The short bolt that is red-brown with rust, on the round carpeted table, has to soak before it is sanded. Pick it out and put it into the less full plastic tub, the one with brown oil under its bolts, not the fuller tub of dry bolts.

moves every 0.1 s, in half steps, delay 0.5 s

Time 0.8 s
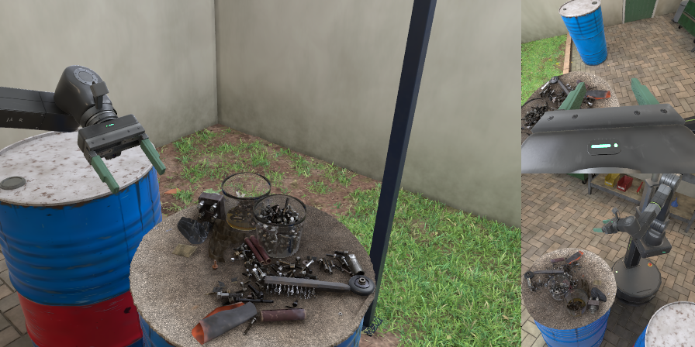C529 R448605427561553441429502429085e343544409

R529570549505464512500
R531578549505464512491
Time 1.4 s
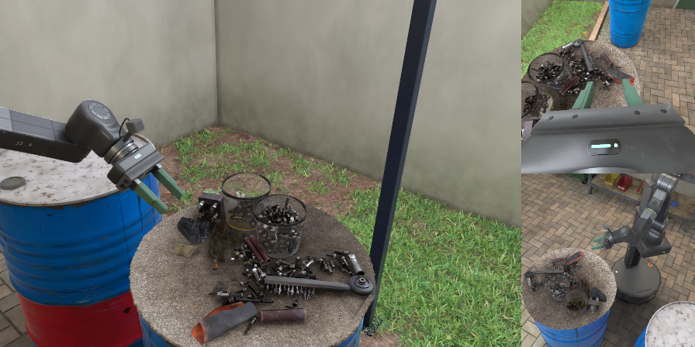C529 R458628444572563472464499407052e350547414

R525576523
R518558511
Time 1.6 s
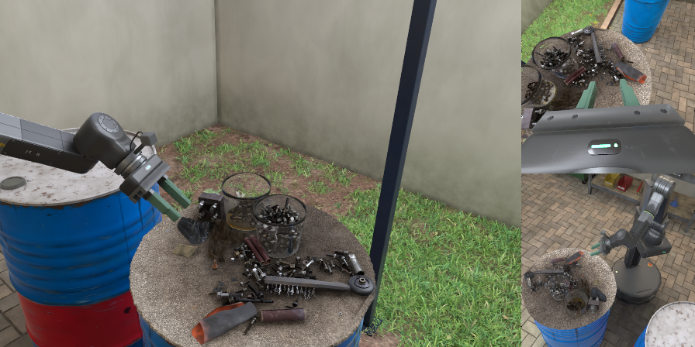C529 R462637449572567482477499403043e354549416

R509536504
R504516501
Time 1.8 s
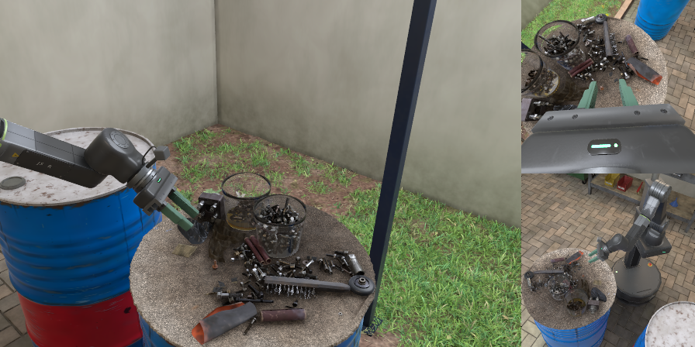C529 R466648455572569491487500401040e360553420

R500504498
hold
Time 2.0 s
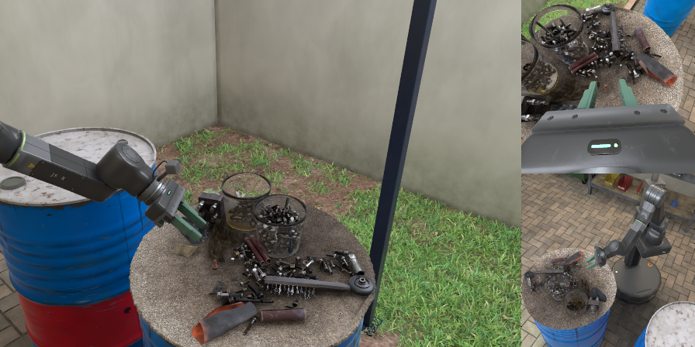C529 R469657458571570493490499400040e367557424

hold
R498498500
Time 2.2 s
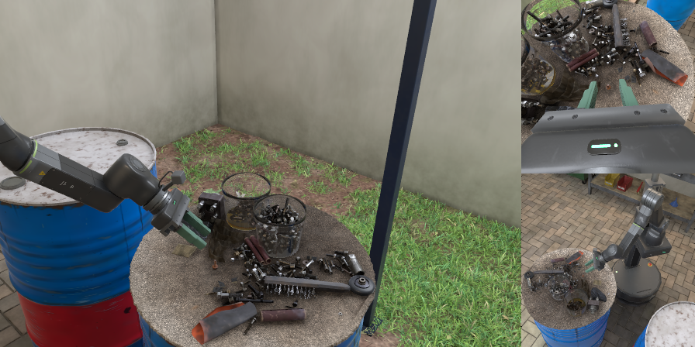C529 R471662459571570493491499400040e372561427

hold
hold
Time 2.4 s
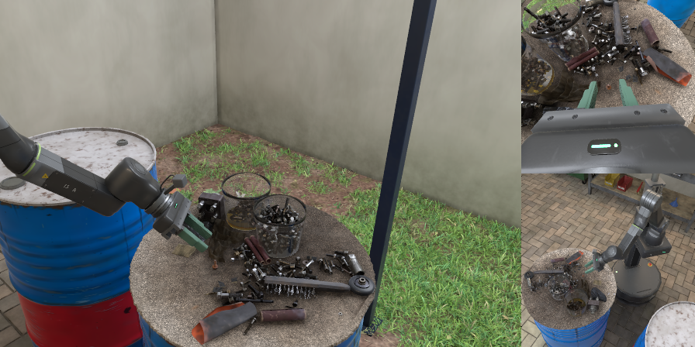C529 R472664460572570493491500400040e373563427

R496498499
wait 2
R500502498
R509520498
R515542500500500500488
R519552499
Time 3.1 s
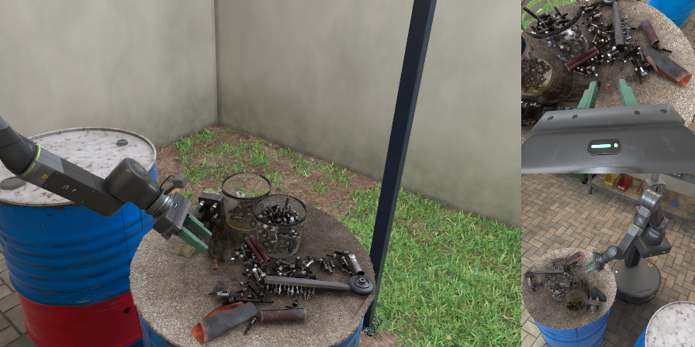C529 R471665459572570493491500400040e373563427

R517550498500500500484
R513538497
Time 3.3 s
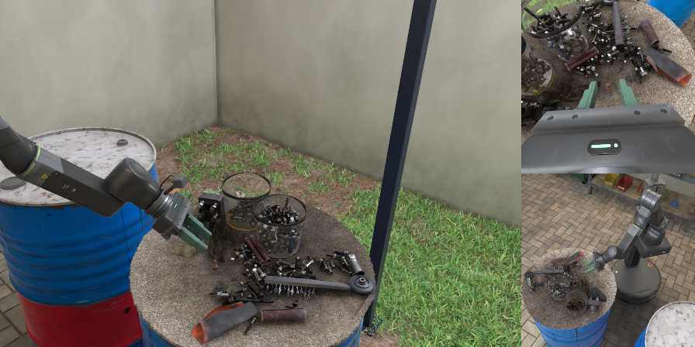C529 R471665459572569493491500400040e373562427

R509526498
R502512499
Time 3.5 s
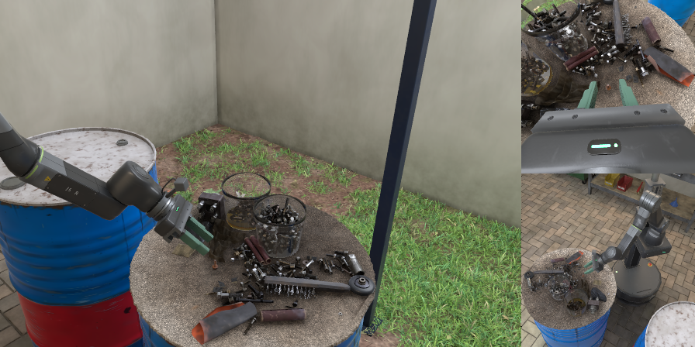C529 R473668459572570493491500400040e375564428

hold
R498498500
